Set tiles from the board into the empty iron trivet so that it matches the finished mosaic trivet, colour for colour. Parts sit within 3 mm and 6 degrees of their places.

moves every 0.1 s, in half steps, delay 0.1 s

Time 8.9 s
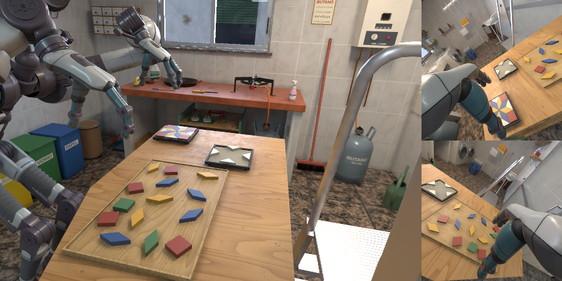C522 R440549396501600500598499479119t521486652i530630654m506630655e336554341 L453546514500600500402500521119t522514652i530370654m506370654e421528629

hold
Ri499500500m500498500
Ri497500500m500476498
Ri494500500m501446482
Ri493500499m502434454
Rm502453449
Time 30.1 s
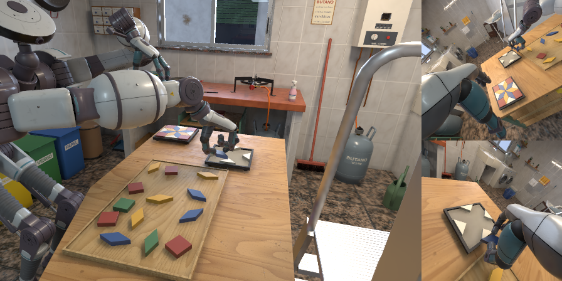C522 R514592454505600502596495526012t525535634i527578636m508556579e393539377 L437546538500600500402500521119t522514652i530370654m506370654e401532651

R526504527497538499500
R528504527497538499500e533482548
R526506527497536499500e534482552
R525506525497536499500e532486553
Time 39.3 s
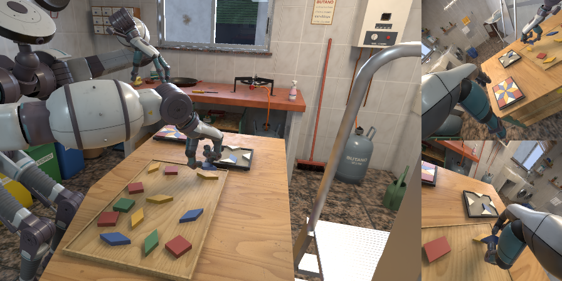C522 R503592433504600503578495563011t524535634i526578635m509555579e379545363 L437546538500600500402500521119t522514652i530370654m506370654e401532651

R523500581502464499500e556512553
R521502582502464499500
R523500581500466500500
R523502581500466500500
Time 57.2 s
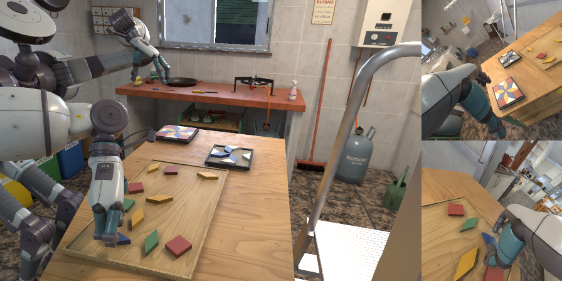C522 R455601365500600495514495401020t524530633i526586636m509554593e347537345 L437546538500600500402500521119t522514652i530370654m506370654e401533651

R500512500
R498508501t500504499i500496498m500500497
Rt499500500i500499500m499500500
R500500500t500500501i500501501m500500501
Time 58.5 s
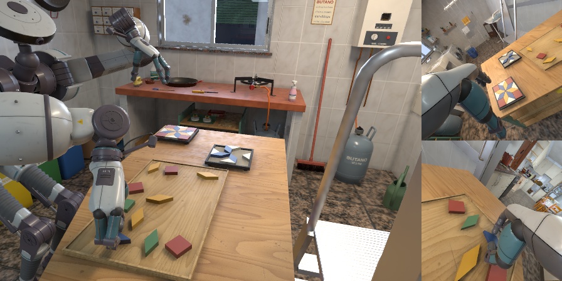C522 R455604365500600495513495401011t524535633i526579635m509555591e347538345 L437546538500600500402500521119t522514652i530370654m506370654e401533651

Rt501509497i501492497m500500496
Rm500500496
Rm500500496
Rm500500496
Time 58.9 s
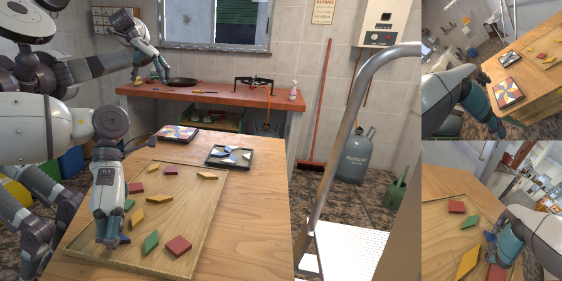C522 R455604365500600495513495401011t524535633i526579635m509554586e347538345 L437546538500600500402500521119t522514652i530370654m506370654e401533651

R500498500
R500480500m500500496e498490501
R504460505e501478504
R520448527500498500500m500501497
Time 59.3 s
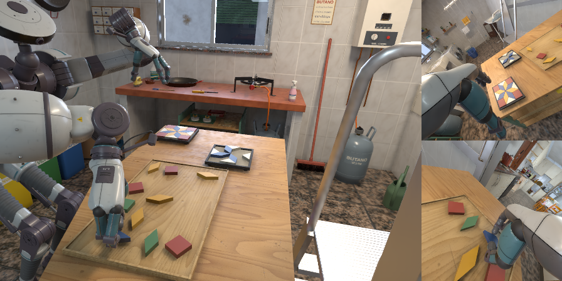C522 R455601365500600495513495401011t524535633i526579635m509554582e347537345 L437546537500600500402500521119t522514652i530370654m506370654e401533651

R537450555500496500500
R553464577500494500500
R561482589500492500500e578478546
R567494594500492500500e582482551
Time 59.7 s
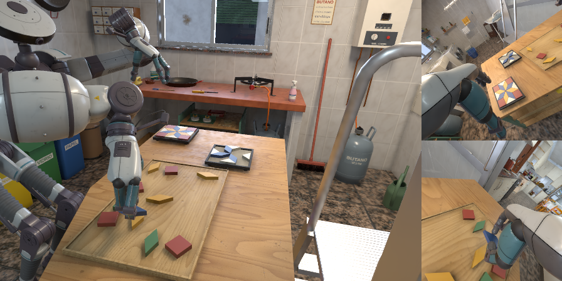C522 R463592377500600495517495401011t524535633i526579635m509555580e356532349 L437546538500600500402500521119t522514652i530370654m506370654e401533651

R565496594500492500500e581490553
R565498594500490500500m500501499e578490556
R563502595500490500500e577494561
R565500594499490498500e573498562
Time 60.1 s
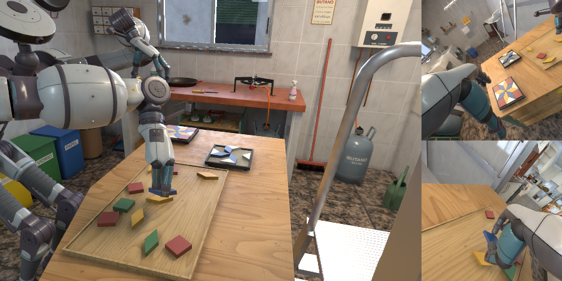C522 R477591397500600495523495403012t524535633i526579635m509556579e373529361 L437546538500600500402500521119t522514652i530370654m506370654e401532651

R565502594499490498500e570498565
R564500592499490498500e570496572
R563500593499492498500e567498575
R563500593501492497500e563500576
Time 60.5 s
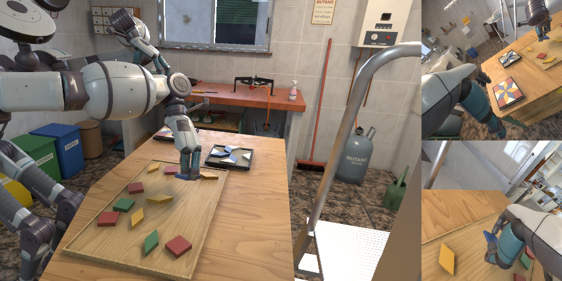C522 R492592417501600494530495405012t524535633i526579635m509556579e389528375 L437546538500600500402500521119t522514652i530370654m506370654e401532651

R565498594501490497500e560500579
R565498594499490498500e557504584
R565502594499490498500e554506587
R565502594499490498500e551508590
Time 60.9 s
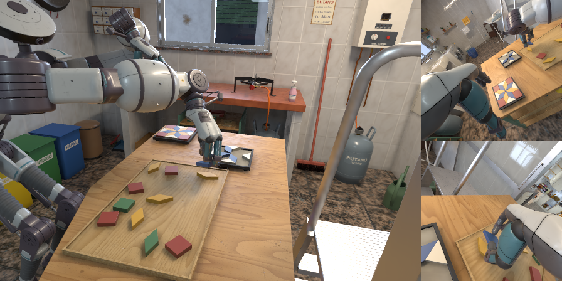C522 R506592437501600495536495407012t524535633i526579635m509556579e403529392 L437546538500600500402500521119t522514652i530370654m506370654e401533651

R564500592499490498500e545510590
R564502592499490498500e543510597
R564498592501490497500e540510601
R562504591501490497500e533514601
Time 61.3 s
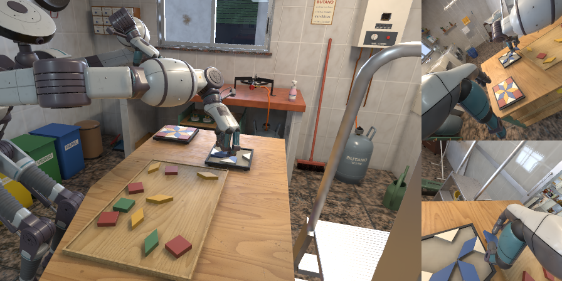C522 R520592456501600495542495409012t524535633i526579635m509556579e414531413 L437546538500600500402500521119t522514652i530370654m506370654e401532651

R558508586499490498500e530518604
R551514572499492496500e521516590
R540520556499494496500
R525526532
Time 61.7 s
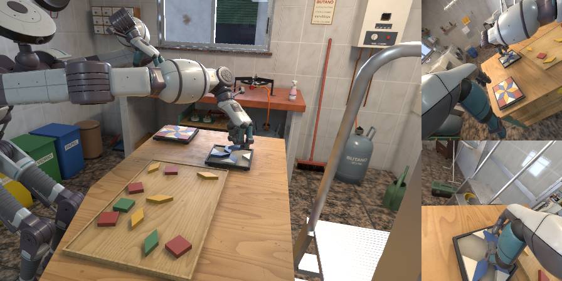C522 R532594473501600495548495412012t524535633i526579635m509556579e420534435 L437547538500600500402500521119t522514652i530370654m506370654e401532651

R513526515501498497500
R504518501501498497500
hold
hold
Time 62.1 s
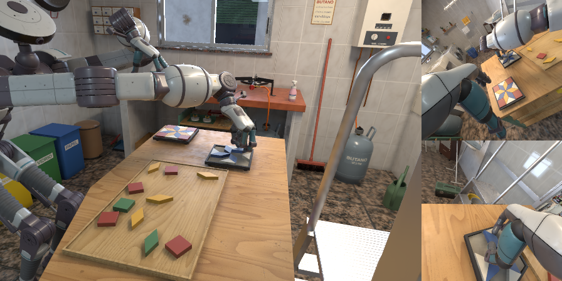C522 R534599477502600495549495413012t524535633i526579635m509556579e422538441 L437546538500600500402500521119t522514652i530370654m506370654e401532651

hold
hold
R500502500501498497500
hold
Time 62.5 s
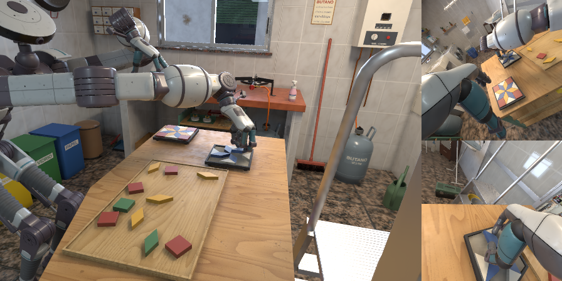C522 R534599477503600495549495413012t524535633i526579635m509556579e422538441 L437546538500600500402500521119t522514652i530370654m506370654e401532651

R499504498
R498506501
R500508500
R502508499
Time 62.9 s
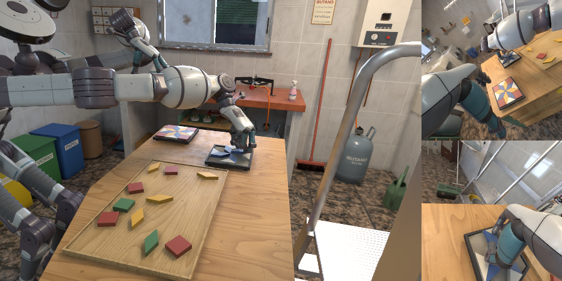C522 R534600477504600496550495413012t524535633i526579635m509556579e422538439 L437546538500600500402500521119t522514652i530370654m506370654e401532651

R501508497
R499508498
hold
hold
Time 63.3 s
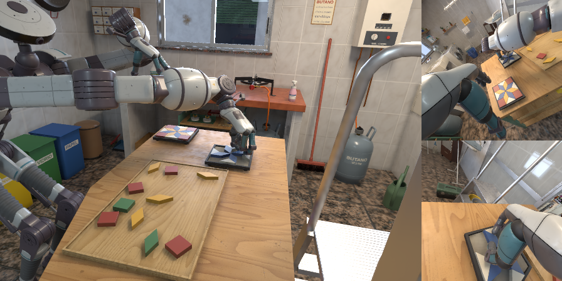C522 R534601476503600496550495413012t524535633i526579635m509556579e422539439 L437546538500600500402500521119t522514652i530370654m506370654e401532651

hold
Rt501504498i501496498
Rt500500501i500499500
Rt500499500i500501500
hold
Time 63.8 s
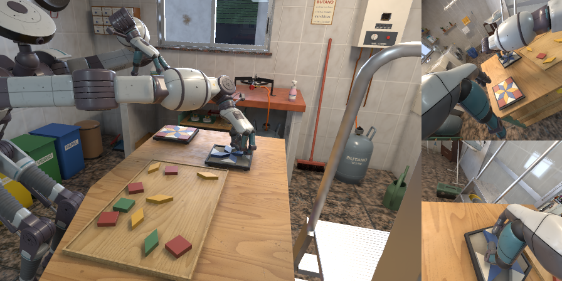C522 R534601476504600496550495413012t525535634i526578635m509556579e422539439 L437546538500600500402500521119t522514652i530370654m506370654e401532651

Rt500498499i500503500m500500501
Ri500504500m500499506
Rt500499500m500500507
Rm500500507
